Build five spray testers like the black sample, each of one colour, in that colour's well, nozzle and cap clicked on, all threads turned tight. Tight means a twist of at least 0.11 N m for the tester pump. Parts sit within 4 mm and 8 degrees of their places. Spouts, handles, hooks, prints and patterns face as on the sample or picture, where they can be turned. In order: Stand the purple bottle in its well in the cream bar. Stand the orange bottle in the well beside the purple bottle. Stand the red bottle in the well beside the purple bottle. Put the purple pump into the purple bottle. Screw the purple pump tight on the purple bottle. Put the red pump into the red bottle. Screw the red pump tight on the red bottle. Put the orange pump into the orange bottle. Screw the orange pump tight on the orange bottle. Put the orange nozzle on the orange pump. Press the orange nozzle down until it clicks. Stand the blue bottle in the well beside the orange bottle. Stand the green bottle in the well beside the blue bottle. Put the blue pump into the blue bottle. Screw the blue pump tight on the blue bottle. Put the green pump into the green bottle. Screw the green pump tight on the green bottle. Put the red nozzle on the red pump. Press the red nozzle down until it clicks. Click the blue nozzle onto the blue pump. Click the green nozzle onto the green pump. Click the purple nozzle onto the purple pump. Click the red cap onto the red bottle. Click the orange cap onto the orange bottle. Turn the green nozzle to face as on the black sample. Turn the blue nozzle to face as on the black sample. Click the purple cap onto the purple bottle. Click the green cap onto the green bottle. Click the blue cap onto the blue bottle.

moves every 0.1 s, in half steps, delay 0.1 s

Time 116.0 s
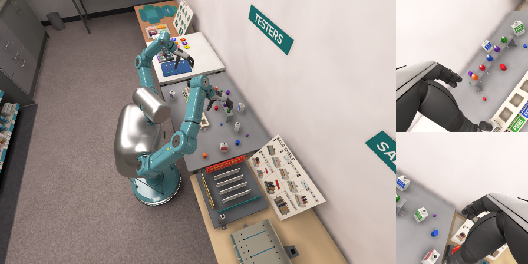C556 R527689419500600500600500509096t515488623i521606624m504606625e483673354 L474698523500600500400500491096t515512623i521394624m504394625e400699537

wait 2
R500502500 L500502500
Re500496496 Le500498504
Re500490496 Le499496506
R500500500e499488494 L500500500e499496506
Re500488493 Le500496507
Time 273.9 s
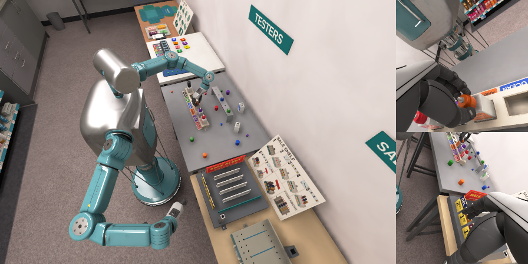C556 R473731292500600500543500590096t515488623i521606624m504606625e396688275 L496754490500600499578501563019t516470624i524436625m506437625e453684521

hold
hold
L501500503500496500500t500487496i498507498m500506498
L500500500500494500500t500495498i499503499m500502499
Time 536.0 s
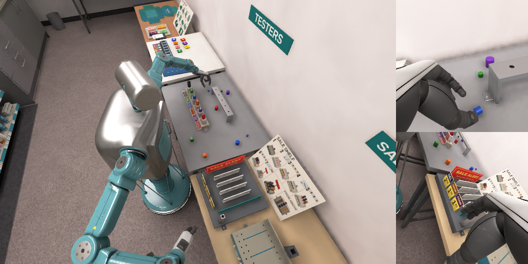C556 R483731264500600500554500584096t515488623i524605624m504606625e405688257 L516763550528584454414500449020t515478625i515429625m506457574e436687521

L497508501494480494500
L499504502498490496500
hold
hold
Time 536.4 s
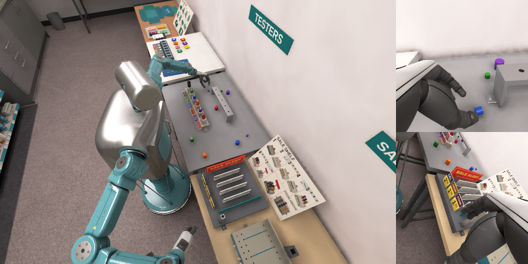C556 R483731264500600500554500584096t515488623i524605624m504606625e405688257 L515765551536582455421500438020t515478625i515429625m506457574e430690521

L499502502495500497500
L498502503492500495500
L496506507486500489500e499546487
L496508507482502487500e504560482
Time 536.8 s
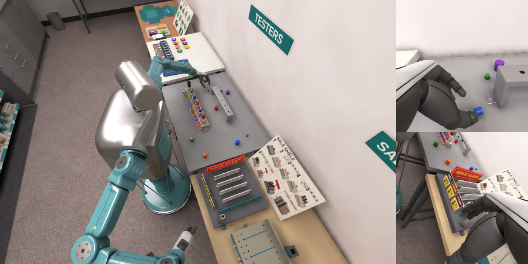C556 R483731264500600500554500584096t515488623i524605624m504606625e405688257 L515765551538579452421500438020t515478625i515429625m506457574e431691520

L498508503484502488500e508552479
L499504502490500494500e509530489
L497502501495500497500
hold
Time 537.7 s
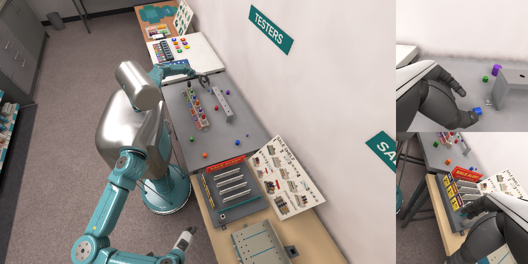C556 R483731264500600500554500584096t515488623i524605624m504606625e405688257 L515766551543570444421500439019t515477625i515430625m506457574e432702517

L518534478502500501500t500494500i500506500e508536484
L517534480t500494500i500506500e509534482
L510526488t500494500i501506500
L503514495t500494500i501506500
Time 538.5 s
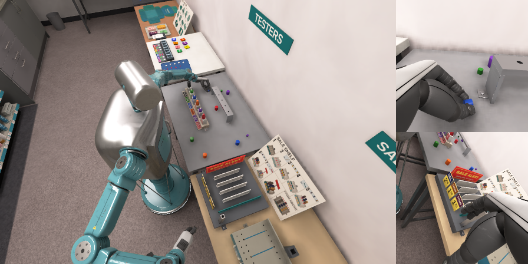C556 R483731264500600500554500584096t515488623i524605624m504606625e405688257 L519774547543571444421500439002t516465625i516440626m506457574e435710513

Li501508497
Lm500500497
Lm500500497
hold
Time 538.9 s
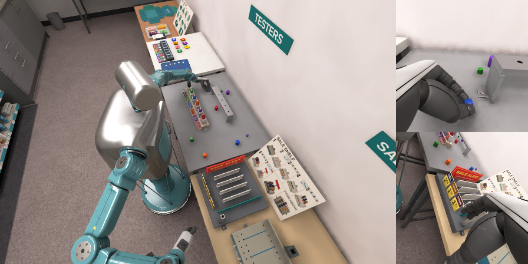C556 R483731264500600500554500584096t515488623i524605624m504606625e405688257 L519774547543571444421500439002t516465625i516440625m506456571e435710513

Lm500500497
Le498512492
Lm500500497e498522485
L500502500e500528481
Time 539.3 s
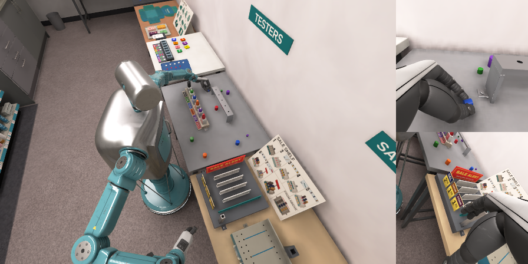C556 R483731264500600500554500584096t515488623i524605624m504606625e405688257 L519774547543571444421500439002t516465625i516440625m506456568e435711512

Lm500500497e503530481
Le506530480
Lm500500497e508528479
Le512528477
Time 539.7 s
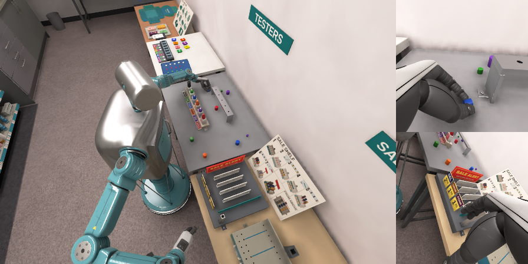C556 R483731264500600500554500584096t515488623i524605624m504606625e405688257 L519774547543571444421500439002t516465625i516440625m506456565e435717509

Le515528476
L500498500t499492497m500499499e514522481
L500492500e506514487
L500484500t499494498i500505499m500499500e496506495
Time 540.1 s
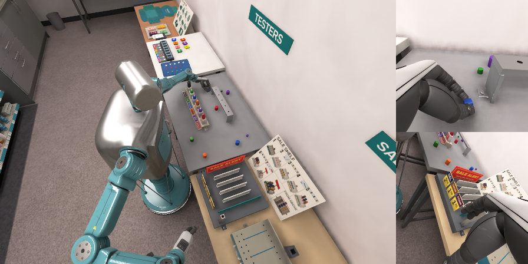C556 R483731264500600500554500584096t515488623i524605624m504606625e405688257 L519774547543571444421500439002t515465624i516440625m506456563e438723504

L502474501t500496499i500504499m500500502
L501474498m500501503
L500480500t501496499m500501504
L500486500502500501500
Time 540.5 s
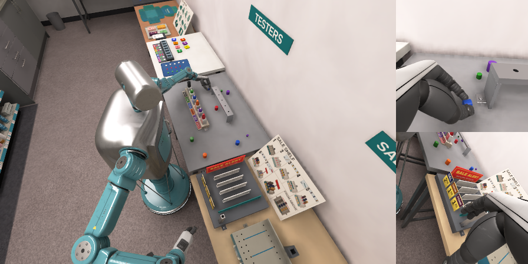C556 R483731264500600500554500584096t515488623i524605624m504606625e405688257 L519769547543571444421500439003t514465624i516440625m506456565e436723504

L500486500507498507500
L498484499516496512500
L496480500523496517500
L493480500527496521500
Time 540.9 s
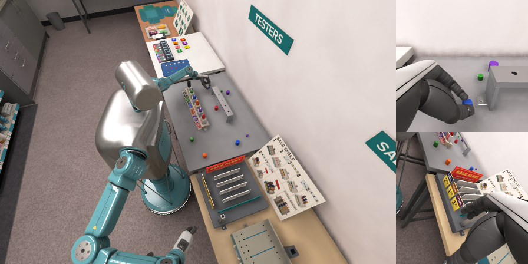C556 R483731264500600500554500584096t515488623i524605624m504606625e405688257 L518766547539578451422500437003t515465624i516440625m506456567e432722504

L487482501531494526500
L483488504532494527500t501494499i501505499m500500501
L481492504532494527500t501493498i501506498m500499500
L481496504531494529500i501507498m500499499
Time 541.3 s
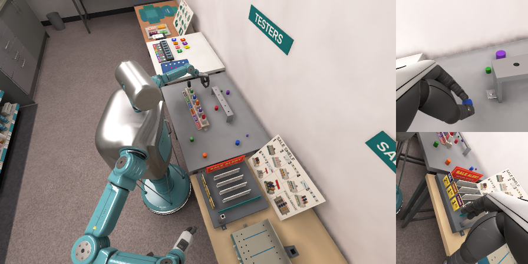C556 R483731264500600500554500584096t515488623i524605624m504606625e405688257 L515764548526591469424500435002t515465624i516440625m506456567e424718507

L481498504531494529500t501492498i501508498m500499498
L481500504531494529500m500500497
L481502504530494531500t501495498i501506498
L480502506530494531500t501494498m500500499
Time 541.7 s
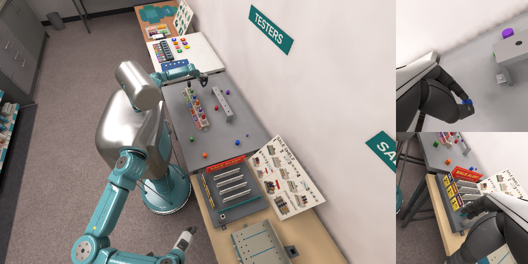C556 R483731264500600500554500584096t515488623i524605624m504606625e405688257 L510764550504600495428500431002t515465625i516440626m507455565e422713510

L481504507530494531500m500500501
L482506505530494531500t501495499i501504499
L482506505529494532500i500503499m500500502
L482510505529494532500m500501502
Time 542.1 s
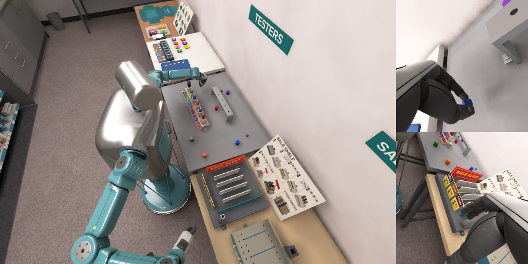C556 R483731264500600500554500584096t515488623i524605624m504606625e405688257 L505765552481597517431499427003t515465624i516440625m507455565e425711512

L482514505529492532500i500504499
L482516505528494531500
L486520503524494529500
L491522504520496524500
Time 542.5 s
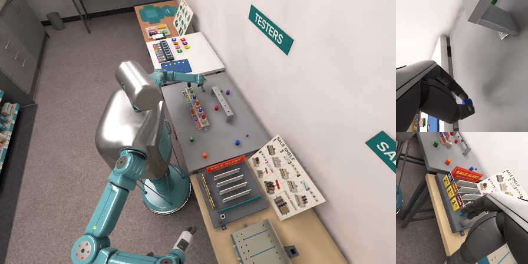C556 R483731264500600500554500584096t515488623i524605624m504606625e405688257 L500767554458584535435499424002t516465624i515439625m507457567e432709513

L497524501514496518500
L500520500510498511500
L501514498504500505500
L498510499
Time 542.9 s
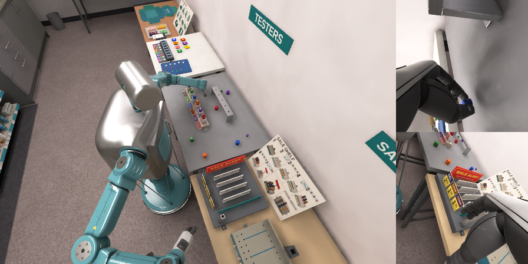C556 R483731264500600500554500584096t515488623i524605624m504606625e405688257 L499771555448575542437499422002t516465624i515439625m507457567e438713511

hold
L500502500
hold
hold
L500506500
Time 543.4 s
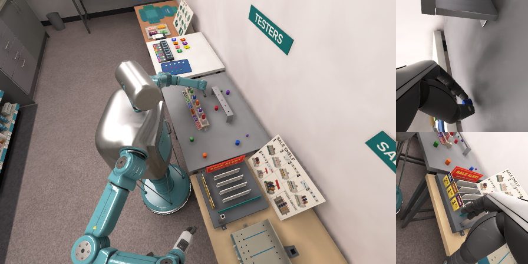C556 R483731264500600500554500584096t515488623i524605624m504606625e405688257 L499772554448574542437499422002t516465624i515439625m507457567e439714511

L502510501499500502500
L502510501
L501508498
L501506498
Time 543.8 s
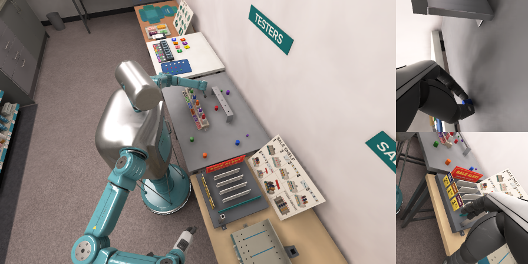C556 R483731264500600500554500584096t515488623i524605624m504606625e405688257 L499774555447574541437498422002t516465624i515439625m507457567e439715510

L500504500
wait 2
Lt500498499i500502499
Lt501500500i500501500
Lt500501500i500499500
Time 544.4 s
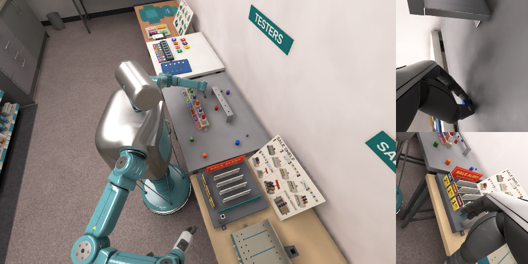C556 R483731264500600500554500584096t515488623i524605624m504606625e405688257 L499774554447574541437498422002t515465624i515439625m507457567e440715510

Lt500502500i500498500
Lt500502500i500497500
Lt500503500i499496500
Lt500507500i499492500m500500502
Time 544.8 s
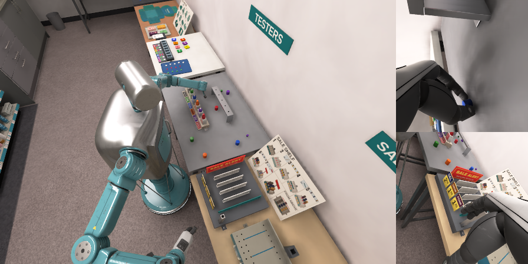C556 R483731264500600500554500584096t515488623i524605624m504606625e405688257 L499774554447574541437498422005t515467625i516439625m507456567e440715510

Lt500506500i499492500m500500505
L500502500t500505500i500493500
Lm500500505
Lm499500502
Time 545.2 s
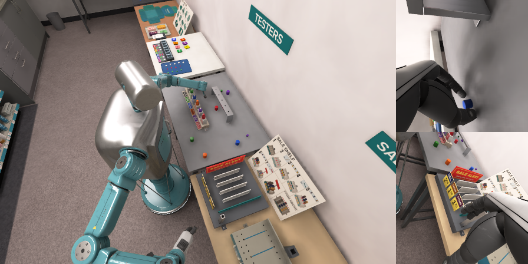C556 R483731264500600500554500584096t515488623i524605624m504606625e405688257 L499774554447574541437498422014t515473624i515431625m507457571e440715510

Lm499500502
Lt500497499i501500500
Lt501493499i501505500m500500499
Lt501491498i501507499m500500497
L500496500t501494499i501506499m500500498
